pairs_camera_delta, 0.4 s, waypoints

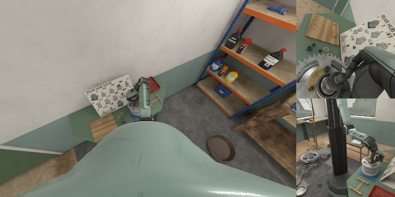R -134 19 988, 9 52 85, -100 7 6, 0, tips 22 42 129, 25 69 131, 8 53 77, -13 50 68. Base. Head -3 58. Camera 992, 0 -53 -85

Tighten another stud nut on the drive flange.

position x=+0 y=-1 z=-2 rotation rx=+0.1 ry=-1.4 rz=-2.2 thumb thumb_x=+0 thumb_y=-1 thumb_z=+0 middle middle_x=+0 middle_y=+0 middle_z=+1 ring ring_x=+0 ring_y=+0 ring_z=+0 | base forward=+0 left=+0 turn_left=+0.1
